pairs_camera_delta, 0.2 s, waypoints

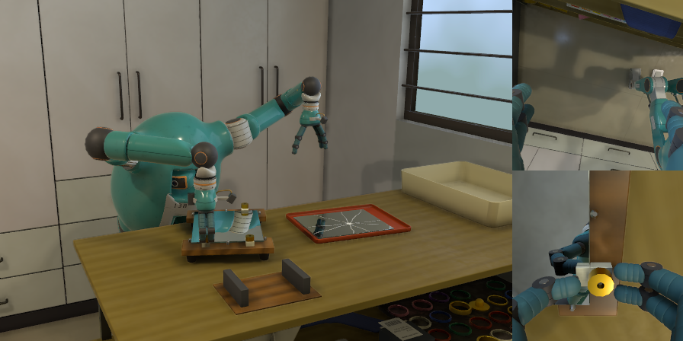R -136 188 1545, 0 97 24, 14 24 -96, 29, tips 0 -24 130, 12 22 131, -12 22 131. L 204 -88 2170, 0 96 26, -79 16 -59, 126, tips 0 75 145, 12 -74 147, -12 -74 147. Base. Camera 640, 0 -97 -26

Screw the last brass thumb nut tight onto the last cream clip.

R: position x=+0 y=+0 z=+0 rotation rx=+0.3 ry=-27.2 rz=-6.8 grip=-10 thumb thumb_x=+0 thumb_y=+5 thumb_z=+0 index index_x=+0 index_y=-5 index_z=+0 middle middle_x=+0 middle_y=-5 middle_z=+0 | L: position x=+0 y=-1 z=+0 rotation rx=-0.5 ry=+0.0 rz=-0.1 | base forward=+0 left=+0 turn_left=+0.0
